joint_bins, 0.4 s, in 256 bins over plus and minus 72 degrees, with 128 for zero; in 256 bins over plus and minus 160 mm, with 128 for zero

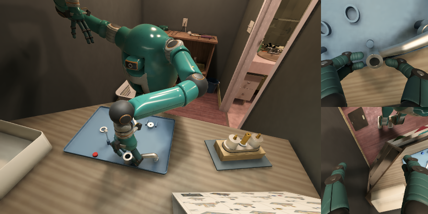R joints 114 89 -46 126 133 -111 -14, 291 -241 310, 0 1 -100, 0 100 1, 126, tips 0 -75 146, 12 74 147, -12 74 147. L joints 82 66 -60 76 -94 89 117, 573 344 29, 1 1 -100, 3 100 1, 43, tips 0 31 129, 12 -30 130, -12 -29 130. Torso joints 446. Base. Camera 783 594 545, -67 -39 -63, -55 83 7

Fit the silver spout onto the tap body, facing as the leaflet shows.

128 128 128 128 128 128 128 255 128 128 128 128 128 128 128 128 128 128 128 128 128 128 128 128 63 128 123 128 128 133 128 128 133 128 128 128 128 128
